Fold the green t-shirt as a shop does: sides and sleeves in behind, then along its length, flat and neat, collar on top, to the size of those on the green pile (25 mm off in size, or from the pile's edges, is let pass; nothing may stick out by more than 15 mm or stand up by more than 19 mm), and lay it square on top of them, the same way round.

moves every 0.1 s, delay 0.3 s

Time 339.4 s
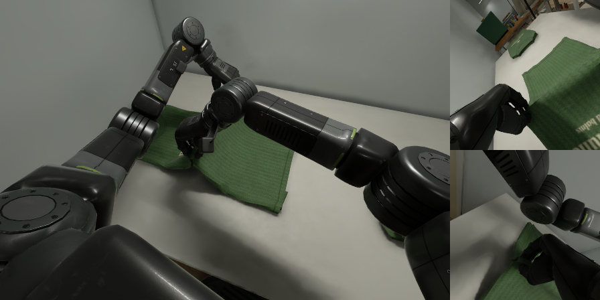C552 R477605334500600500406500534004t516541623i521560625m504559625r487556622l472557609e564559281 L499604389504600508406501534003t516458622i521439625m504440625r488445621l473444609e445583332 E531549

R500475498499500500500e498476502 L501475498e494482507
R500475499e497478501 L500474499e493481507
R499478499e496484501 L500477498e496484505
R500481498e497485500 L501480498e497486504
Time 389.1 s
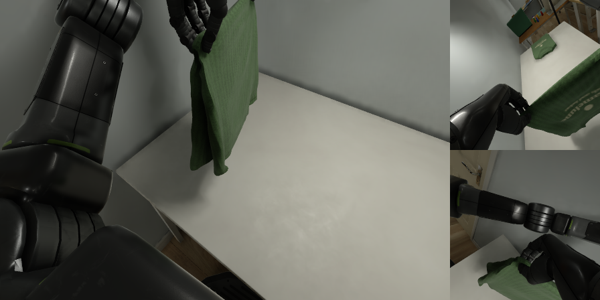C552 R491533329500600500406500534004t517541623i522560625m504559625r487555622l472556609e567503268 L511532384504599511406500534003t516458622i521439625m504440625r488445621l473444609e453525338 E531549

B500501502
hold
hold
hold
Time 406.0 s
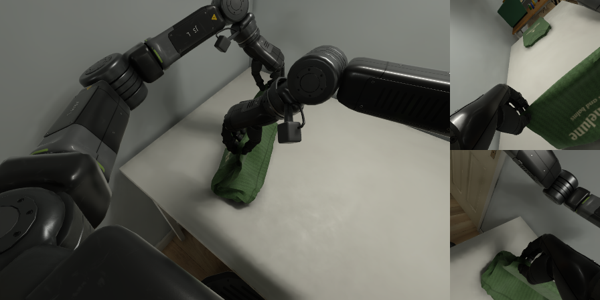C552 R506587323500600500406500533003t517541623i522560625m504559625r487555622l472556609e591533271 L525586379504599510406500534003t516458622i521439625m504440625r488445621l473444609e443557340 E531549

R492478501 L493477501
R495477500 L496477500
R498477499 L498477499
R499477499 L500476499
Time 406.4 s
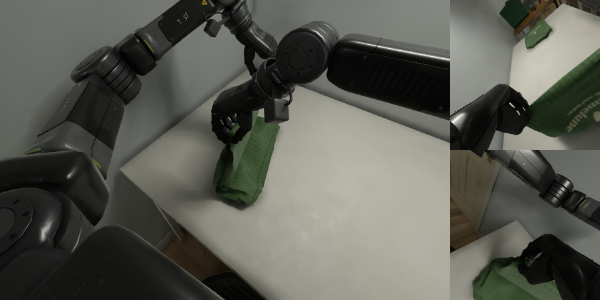C552 R501579325500600500406500533004t517541623i522560625m504559625r487555622l472556609e587530272 L521578380504599510406501533003t516458622i521439625m504440625r488445621l473444609e441553340 E531549

R500476499e495488499 L500475499
R500475499e497487497 L501475498
R501475498e496488498 L500475498
R500474498e496489498 L500474498
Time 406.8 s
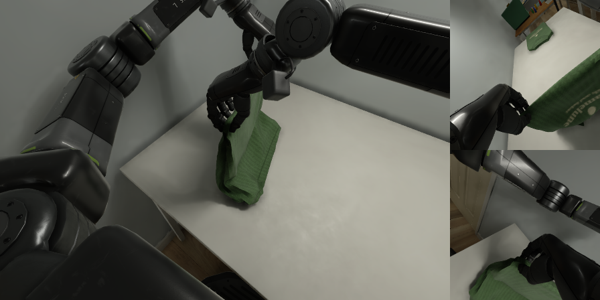C552 R500571325500600500406500533004t517541623i522560625m504559625r487555622l472556609e586527272 L520570381504599510406500533003t516458622i521439625m504440625r488445621l473444609e442550340 E531549

R500474498 L500474498
R500475498 L501474498
R501475498e493484497 L501475499
R501475499e494481494 L501475499
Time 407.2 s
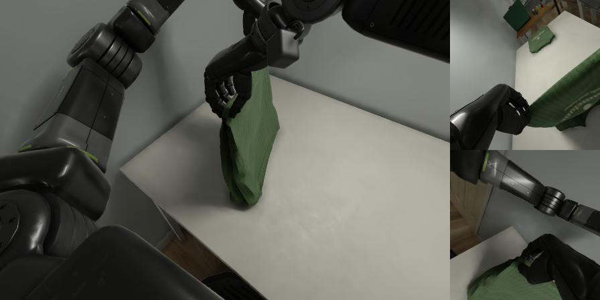C552 R500560325500600500406500533004t517541623i522560625m504559625r487555622l472556609e584521271 L520559380504599510406500533003t516458622i521439625m504440625r488445621l473444609e445544341 E531549

R501475498e493482495 L501475498
R501475498e493487497 L501475497
R501475498e494491498 L501474498
R501476497e494491498 L502475498
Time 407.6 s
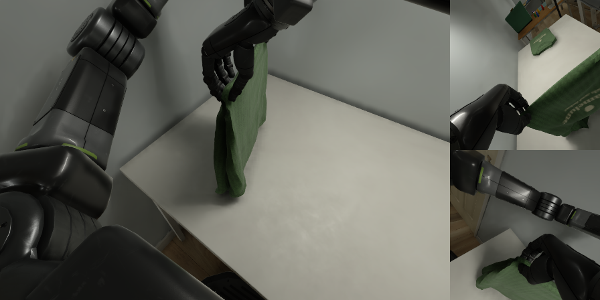C552 R500551325500600500406500534004t517541623i522560625m504559625r487555622l472556609e582514269 L520550381504599510406500533003t516458622i521439625m504440625r488445621l473444609e448538340 E531549

R502476498e493486495 L502475498
R502476498e492482493 L502476497
R502478498e492486495 L501478498
R501481497e494491497 L501481497
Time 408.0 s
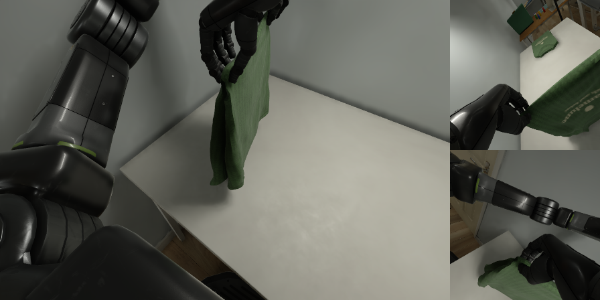C552 R501541325500600500406500533004t517541623i522560625m504559625r487555622l472556609e580509267 L521540380504599510406500533003t516458622i521439625m504440625r488445621l473444609e453532340 E531549

R501486498 L501486498
R501489498 L502489498
R501494498
hold
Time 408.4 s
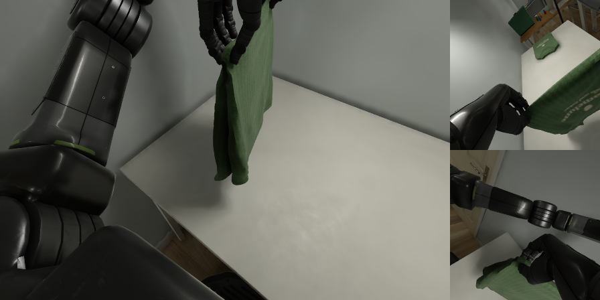C552 R501534325500600500406500534004t517541623i522560625m504559625r487555622l472556609e578505266 L521533380504599510406500533003t516458622i521439625m504440625r488445621l473444609e456527339 E531549

hold
hold
L500498498
hold
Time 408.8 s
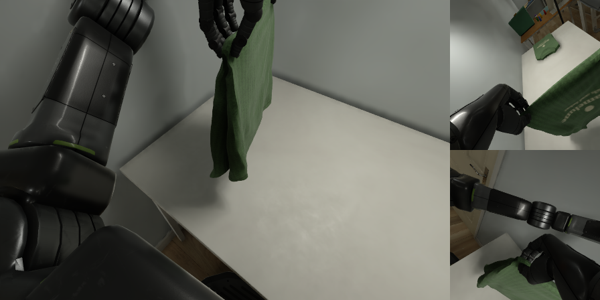C552 R501533325500600500406500533004t517541623i522560625m504559625r487555622l472556609e577504265 L521532380504599510406500533003t516458622i521439625m504440625r488445621l473444609e457526338 E531549

hold
B500500499
B501500498
B501499496
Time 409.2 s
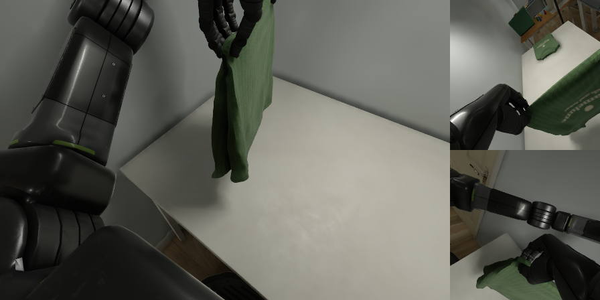C552 R501533325500600500406500533004t517541623i522560625m504559625r487555622l472556609e577504265 L521532380504599510406500533003t516458622i521439625m504440625r488445621l473444609e457526338 E531549

B501498495
B501498493
B502498492
B502498491
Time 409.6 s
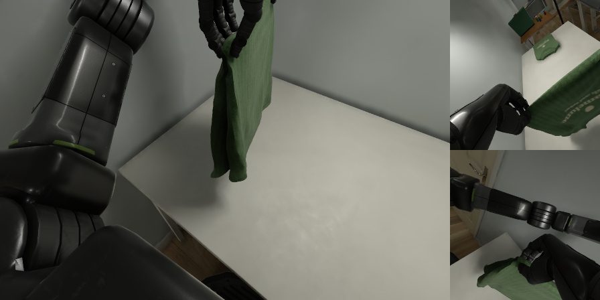C552 R501533325500600500406500533004t517541623i522560625m504559625r487555622l472556609e578504265 L521532380504599510406500533003t516458622i521439625m504440625r488445621l473444609e457526338 E531549

B502498490
B503498488
B503497486
B503496485
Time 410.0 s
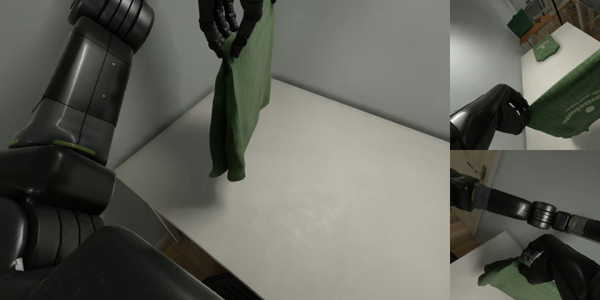C552 R501533325500600500406500534004t517541623i522560625m504559625r487555622l472556609e577504265 L521532380504599510406500533003t516458622i521439625m504440625r488445621l473444609e457526338 E531549

B503496485
B504496484
B504496482
B504496481
